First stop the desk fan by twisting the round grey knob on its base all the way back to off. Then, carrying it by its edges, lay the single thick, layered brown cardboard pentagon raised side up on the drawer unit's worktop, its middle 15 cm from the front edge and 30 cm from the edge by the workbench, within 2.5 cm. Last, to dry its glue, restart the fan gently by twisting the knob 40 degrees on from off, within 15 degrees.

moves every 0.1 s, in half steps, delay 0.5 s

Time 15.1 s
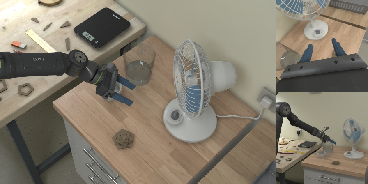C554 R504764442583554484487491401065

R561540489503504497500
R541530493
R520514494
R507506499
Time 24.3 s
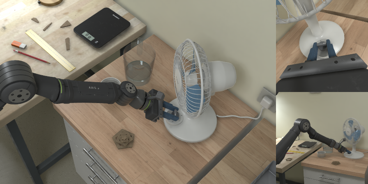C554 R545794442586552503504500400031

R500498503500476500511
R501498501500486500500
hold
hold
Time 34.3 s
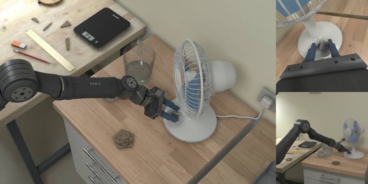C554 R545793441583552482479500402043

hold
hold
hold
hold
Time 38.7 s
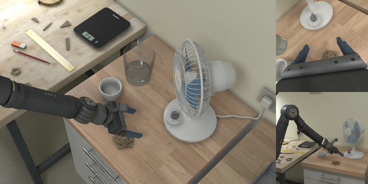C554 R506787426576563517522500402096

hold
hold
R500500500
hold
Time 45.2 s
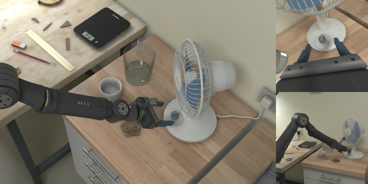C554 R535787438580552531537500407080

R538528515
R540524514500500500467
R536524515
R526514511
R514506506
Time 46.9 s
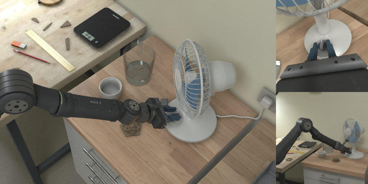C554 R545794442580551532537500407031

R501498499500534500500
R501498499500536500500
R501498499500536500500
R501498499500534500500
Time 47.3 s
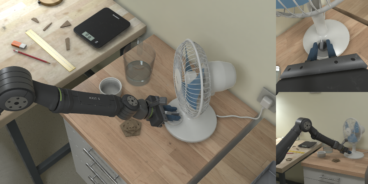C554 R545794442583552521524500403031

R501498499499534499500
R501498499499536499500
R501498499499534499500
R500500500500528500500
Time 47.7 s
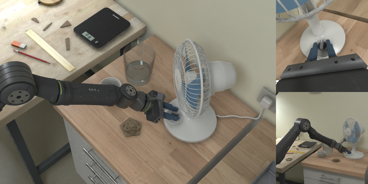C554 R546794441585552497496500400031

R500500500500520500512
R500500500500512500500
hold
hold
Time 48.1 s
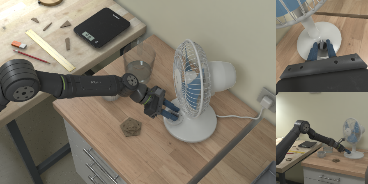C554 R545794441583552478474500403031

R499498501
R486490506
R469480512500500500525
R449468517
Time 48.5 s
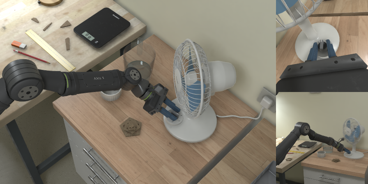C554 R545794441579552467462500408043

R437460519500500500532
R428454519
R429458518500500500521
R438464512
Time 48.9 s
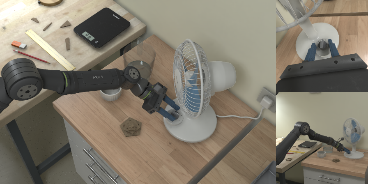C554 R543792441579552467462500408054

R456476508
R475486503
hold
hold
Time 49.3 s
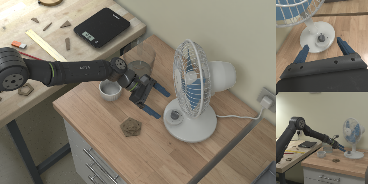C554 R528783446579552468462500407110

hold
hold
hold
hold
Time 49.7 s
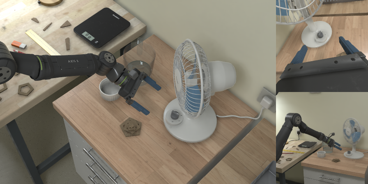C554 R522780447579552468462500407110

hold
hold
hold
hold
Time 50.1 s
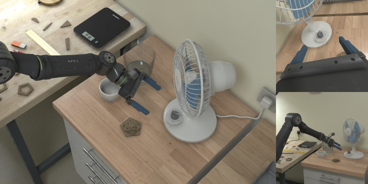C554 R522780447579552467462500408110

hold
hold
hold
hold
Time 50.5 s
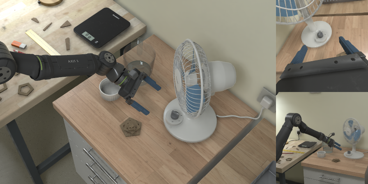C554 R522780447579552467462500408110

hold
hold
hold
hold
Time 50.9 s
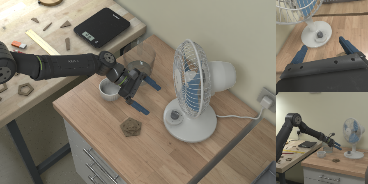C554 R522780447579552467462500408110

hold
hold
hold
hold
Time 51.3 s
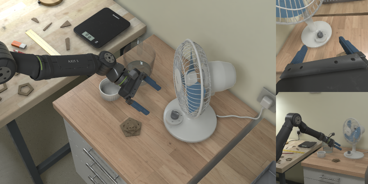C554 R522780447579552467462500408110

hold
hold
hold
hold
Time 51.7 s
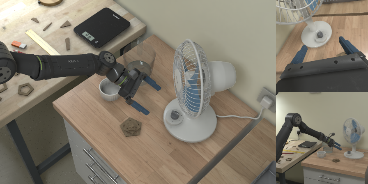C554 R522780447579552467462500408110

hold
hold
hold
hold
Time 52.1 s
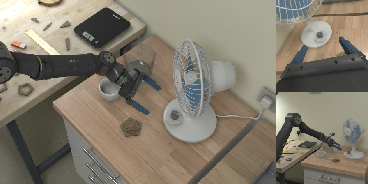C554 R522780447579552467462500408110

hold
hold
hold
hold
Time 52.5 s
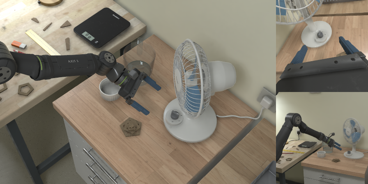C554 R522780447579552467462500408110

hold
hold
hold
hold
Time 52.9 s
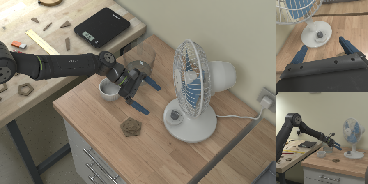C554 R522780447579552467462500408110

hold
hold
hold
hold
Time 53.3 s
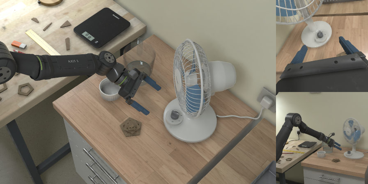C554 R522780447579552467462500408110

hold
hold
hold
hold
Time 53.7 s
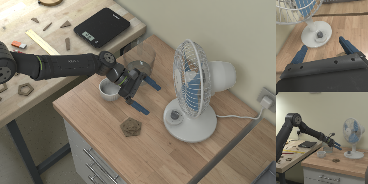C554 R522780447579552467462500408110

hold
hold
hold
hold
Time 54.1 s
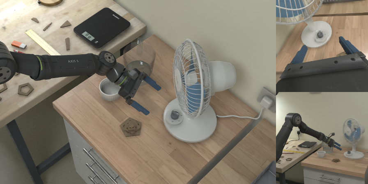C554 R522780447579552467462500408110

hold
hold
hold
hold
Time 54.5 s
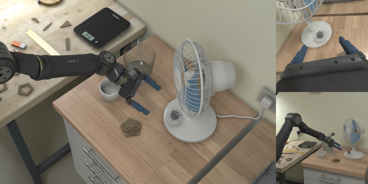C554 R522780447579552467462500408110

hold
hold
hold
hold
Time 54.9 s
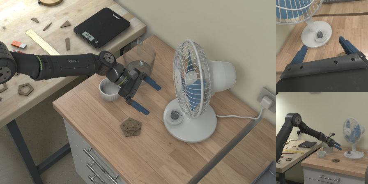C554 R522780447579552467462500408110

hold
hold
hold
hold
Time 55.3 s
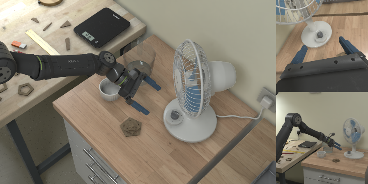C554 R522780447579552467462500408110

hold
hold
hold
hold
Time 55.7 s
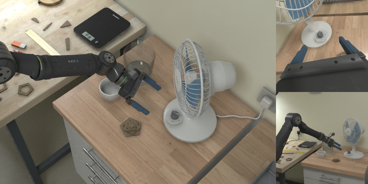C554 R522780447579552467462500408110

hold
hold
hold
hold
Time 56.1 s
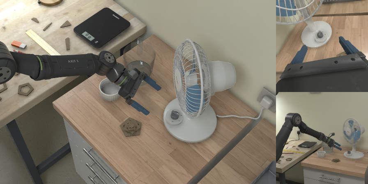C554 R522780447579552467462500408110

hold
hold
hold
hold
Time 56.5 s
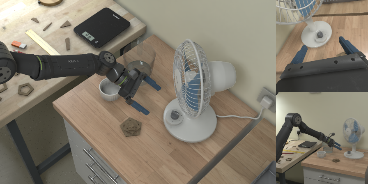C554 R522780447579552467462500408110

hold
hold
hold
hold
